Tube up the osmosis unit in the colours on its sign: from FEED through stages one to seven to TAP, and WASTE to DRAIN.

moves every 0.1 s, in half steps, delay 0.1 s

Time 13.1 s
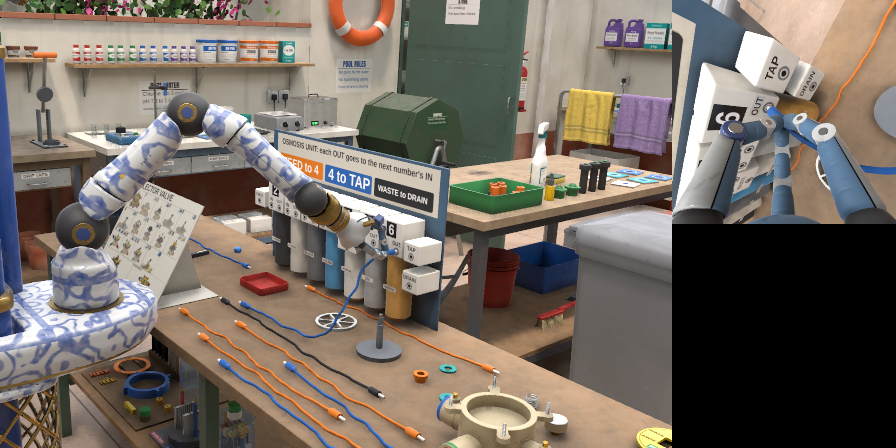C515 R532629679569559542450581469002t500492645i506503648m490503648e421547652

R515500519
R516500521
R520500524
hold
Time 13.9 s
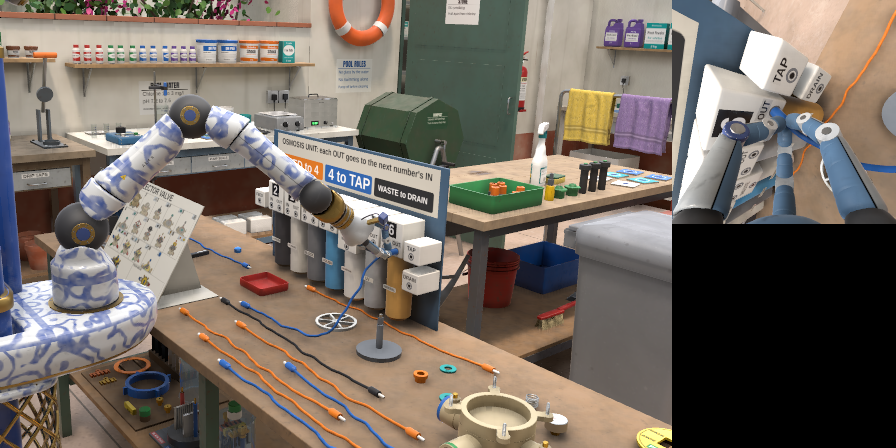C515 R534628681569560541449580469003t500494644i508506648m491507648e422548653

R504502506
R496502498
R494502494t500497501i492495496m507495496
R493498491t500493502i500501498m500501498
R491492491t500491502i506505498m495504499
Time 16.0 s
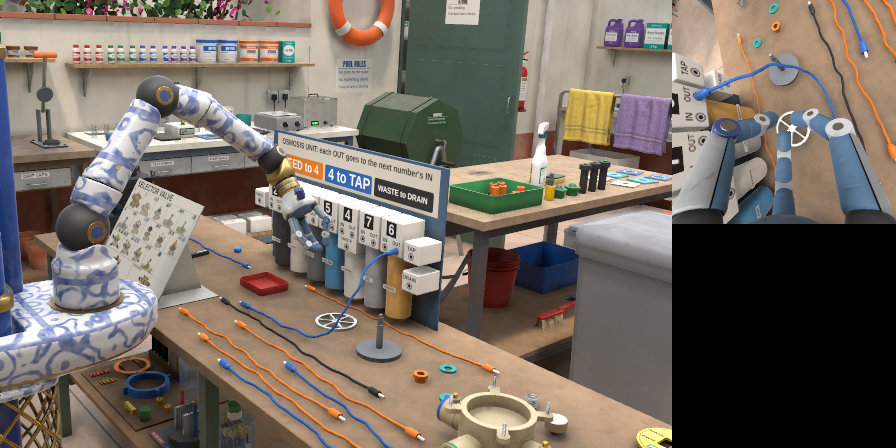C515 R490629682542579455418554518018t500483646i515508646m485509647e402543675

R456532519500554528500
R458534519504554528500
R461534517506556527500
R465534517510556527500
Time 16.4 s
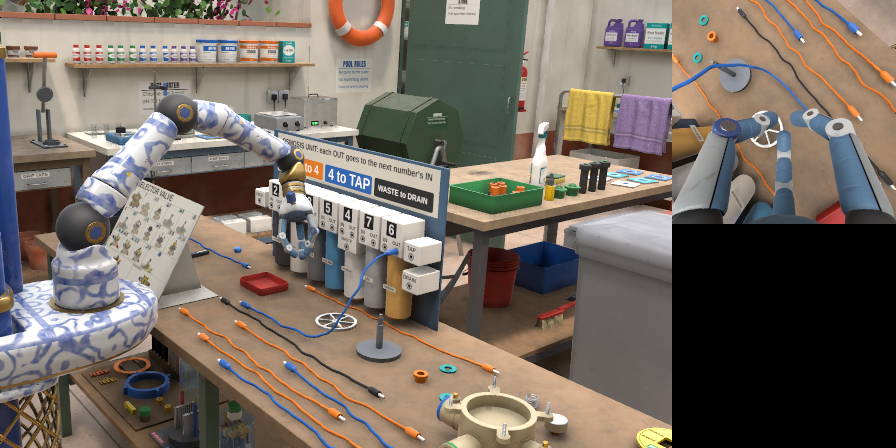C515 R480635686506584446422538550018t500483646i515508646m485509647e412554680

R467536516512554527500
R469536514514554527500
R469536516518554525500
R471536516520554524500
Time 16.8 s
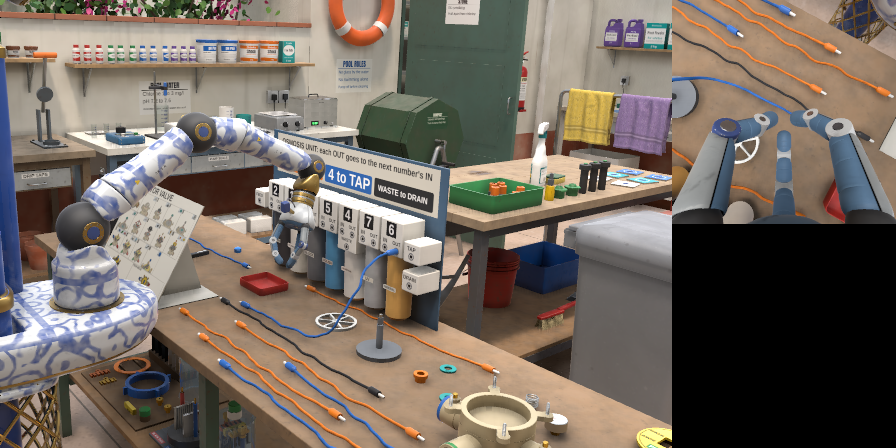C515 R471643690471586458443520580018t500483646i515508646m485509647e423563678

R471536514522554522500
R473538512525554520500
R473538512527554520500e523502464
R475538512529554518500
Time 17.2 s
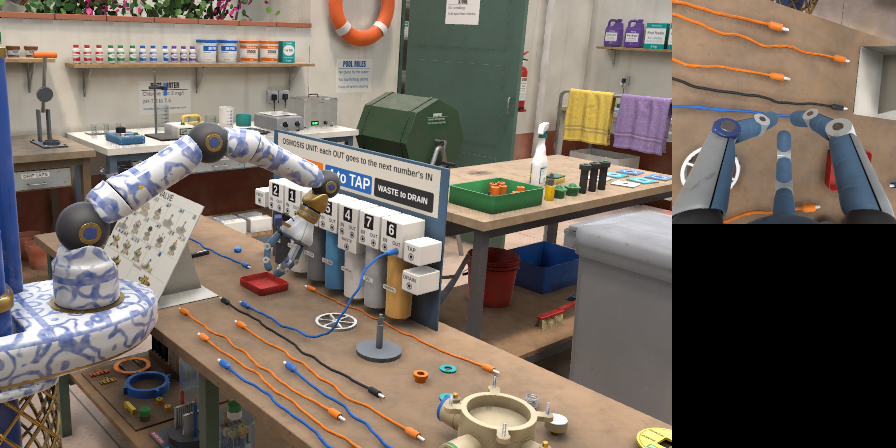C515 R464650694448584488475499597018t500483646i515508646m485509647e429565671

R477540514529554514500
R477542512529554510500
R477542512529552508500
R479542514528546506500
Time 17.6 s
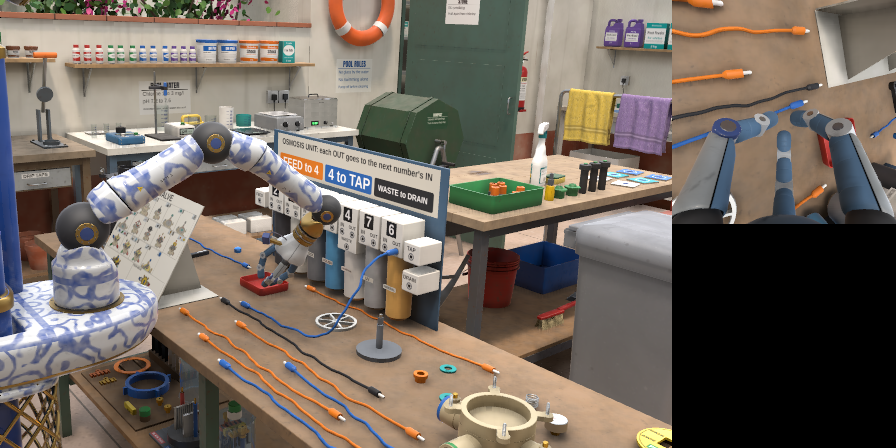C515 R458658698442577526514478597018t500483646i515508646m485509647e431562662

R481544513524538504500
R485542511518526501500
R489538509510516499500
R496524506
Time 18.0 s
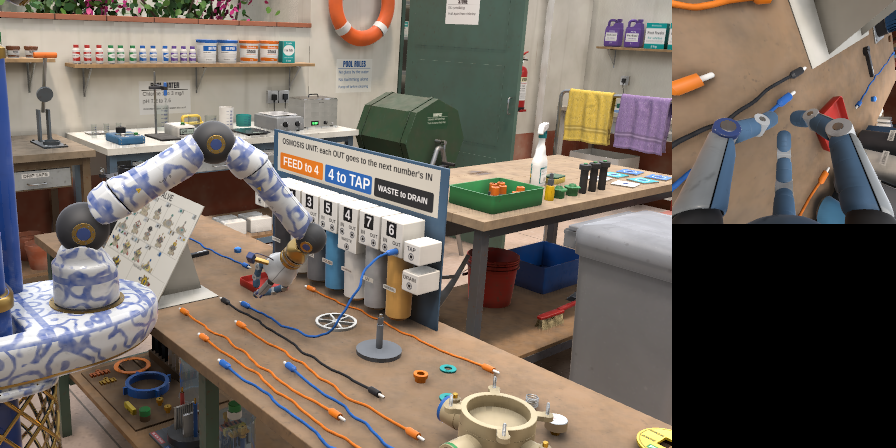C515 R455667702449570550536465586018t500483646i515508646m485509647e434563657

R498508502
hold
hold
R491510507502500500500
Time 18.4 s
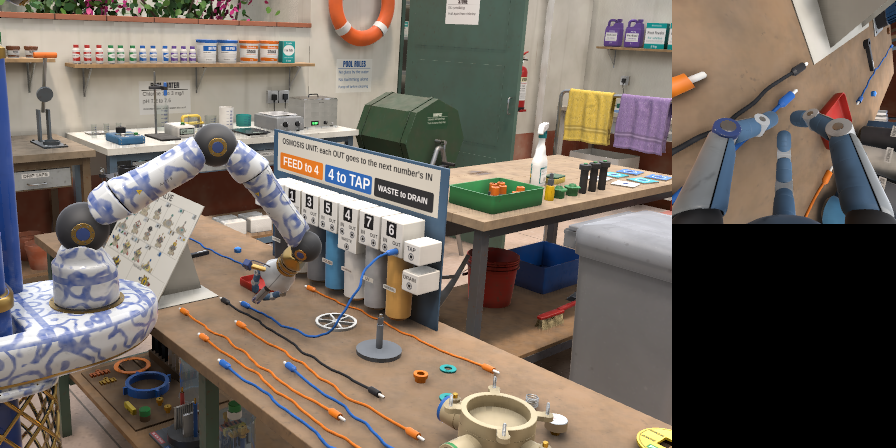C515 R454669702450570551538464585018t500483646i515508646m485509647e434563657

R483522515502500502500
R478530520502498502500
R478532522
R481530519
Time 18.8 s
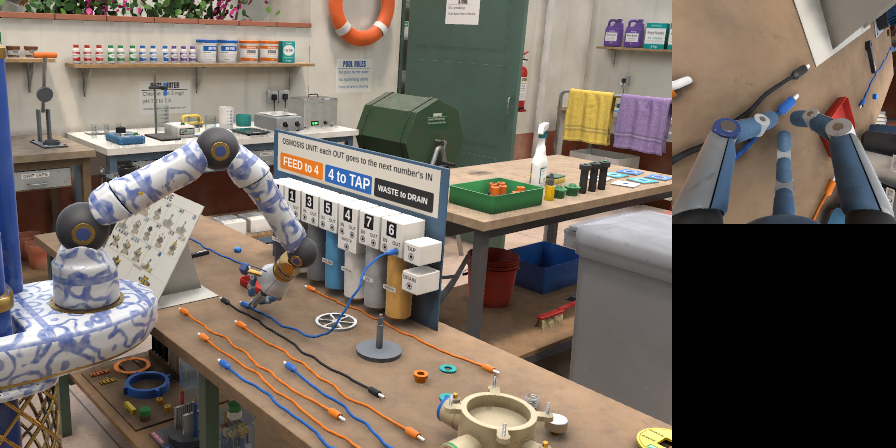C515 R450674706449569552537463585018t500483646i515508646m485509647e435566658

R487524511
R494520506
R496518504500500500500t500502500i498500500m502498500
R498518504t500502501i496498500m503497500
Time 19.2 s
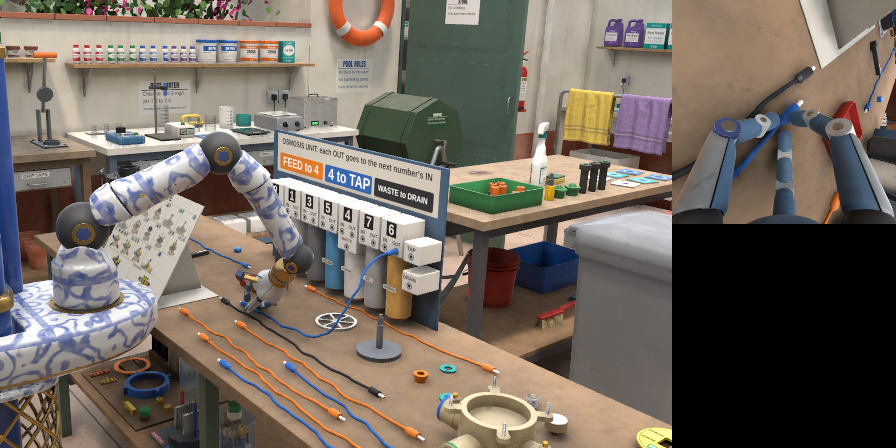C515 R448678707449568552537463585014t500487644i515508646m488510646e436569659

R500518504
Rt500499503i496498500m501496501
Rt500499503i501500500m501496501
R500508504t500500503m501495501
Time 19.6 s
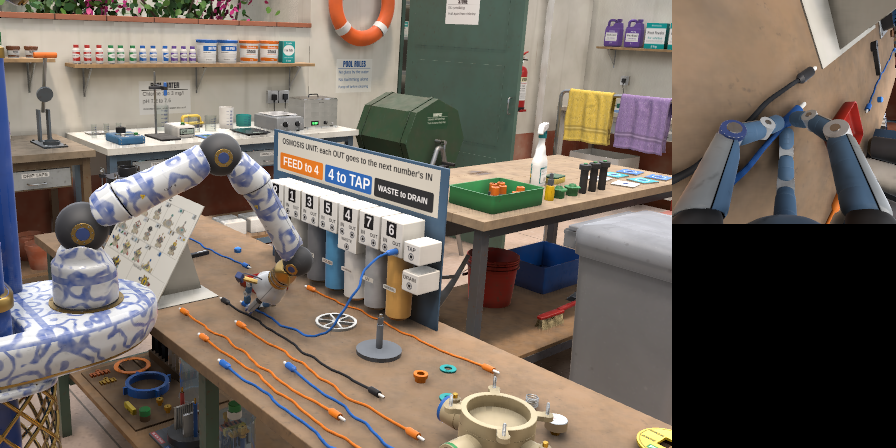C515 R448679707449568552538463585008t500492644i514508647m491509646e437569659

R500504504t500500502m498497500
R500498504t500497501i498499499m500496499
R500490502t500501500i493497498m504493497
R500470502t500505497i490494495m509491494e486478505
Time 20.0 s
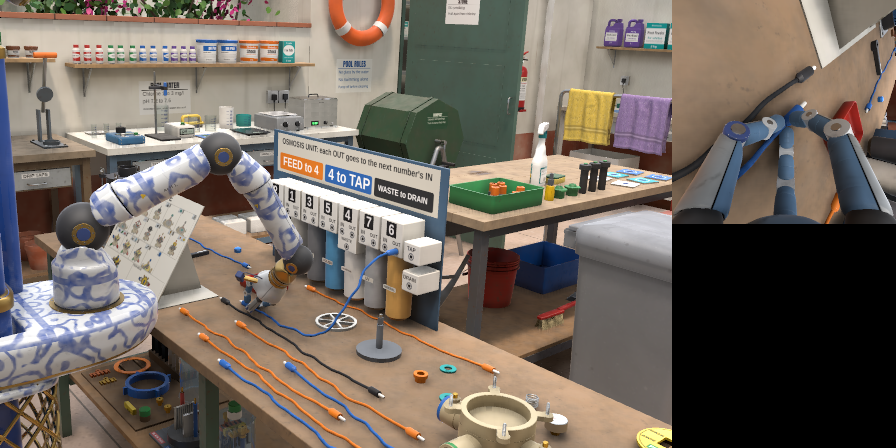C515 R448678708449568552537463585007t500491646i512507646m491508647e436568659

R500448500i491495496m510492494
R498430500t500503498i497498498m506494496
R500422500t500502499i501500500m505495497
R500430500
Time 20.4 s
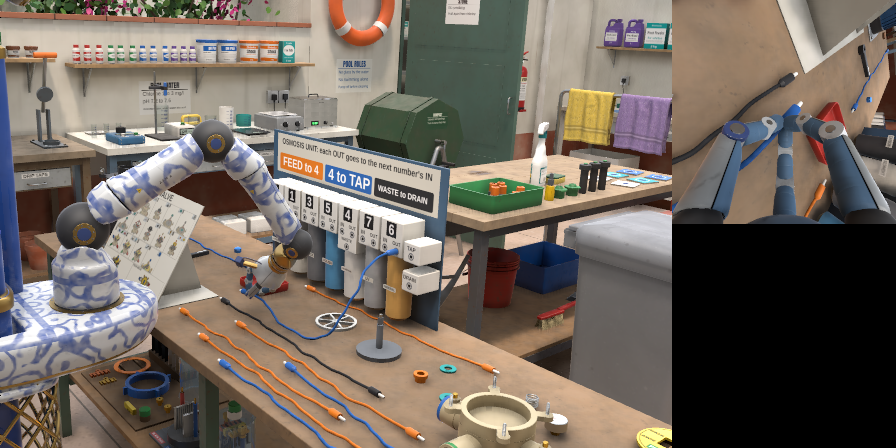C515 R448664708449569552538463585003t500491646i507504643m491507647e430559659

R500448500t500504498i499500500m506495496
R500472500t500505498i498499500m507494496
Ri497498499m508493495
Rt500506497i496497498m509493494
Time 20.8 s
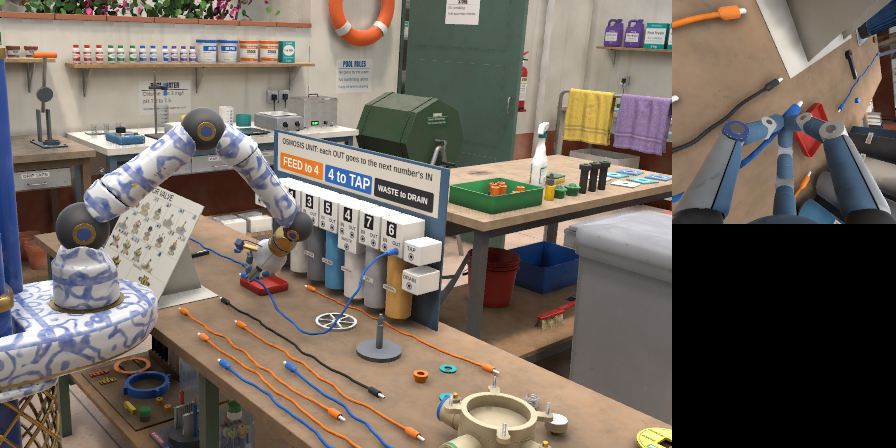C515 R448657708449569552537463585002t500491646i507504644m492507647e427555658

Rt500507496i495497497m511492493
Rt500508496i495497497
hold
hold
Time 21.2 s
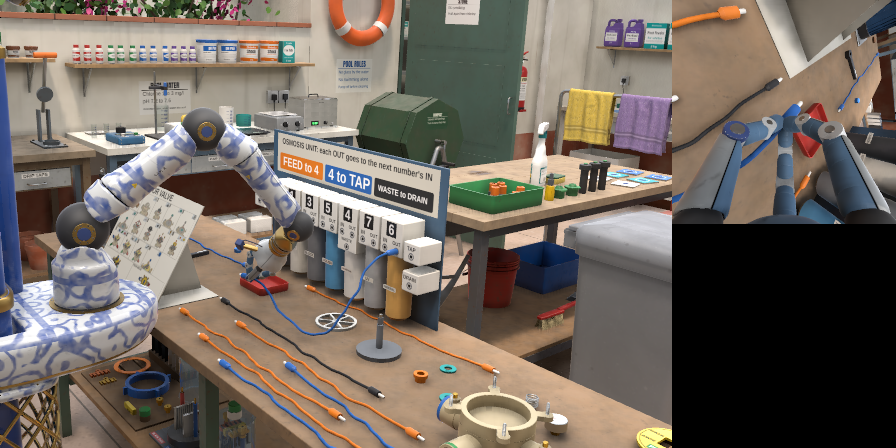C515 R448657708449568552537463585001t500492646i505503643m492507647e427555658

hold
hold
hold
hold
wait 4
